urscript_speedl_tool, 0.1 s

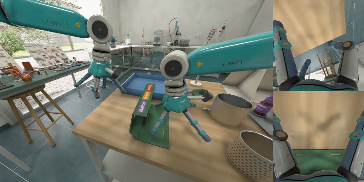R 147 272 238, 20 98 -6, -86 14 -49, 126, tips 0 -105 99, 104 0 100, 0 104 100, -104 0 100. L -146 189 324, -19 98 -1, 3 -1 -100, 66, tips 0 40 120, 97 0 108, 0 -40 120, -95 0 110. Base. Head 13 30. Camera 288, 0 50 86, 100 0 0

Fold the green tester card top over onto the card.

speedl(in_tool([0.071, -0.059, 0.020, 0.00, 0.01, 0.02]), a=5) # right
rq_move(0) # right
set_thumb([0.000, 0.000, 0.000]) # right
set_index([0.000, 0.000, 0.000]) # right
set_middle([0.000, 0.000, 0.000]) # right
set_ring([0.000, 0.000, 0.000]) # right
speedl(in_tool([0.000, 0.000, 0.000, 0.00, 0.00, 0.00]), a=5) # left
rq_move(121) # left
set_thumb([0.000, 0.000, 0.000]) # left
set_index([0.000, 0.000, 0.000]) # left
set_middle([0.000, 0.000, 0.000]) # left
set_ring([0.000, 0.000, 0.000]) # left
set_base([0.000, 0.000, 0.00])
set_head([0.00, 0.00])
